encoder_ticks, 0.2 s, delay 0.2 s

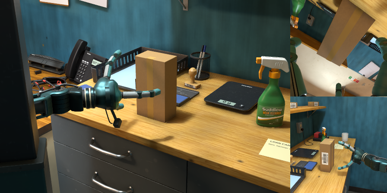R joints 61 -23 111 -94 -30 3, 248 -363 1045, 63 -78 -1, 77 63 -1, 148, tips 0 -103 140, 89 51 140, -89 51 140. Torso joints 785. Camera -933 -219 1524, 90 -14 -40, -16 -99 -2
2742,1787,3307,980,1708,2086,148,0,-103,140,89,51,140,-89,51,140,785

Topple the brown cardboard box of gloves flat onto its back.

2748,1795,3284,942,1744,2138,148,0,-103,140,90,52,140,-90,52,140,785
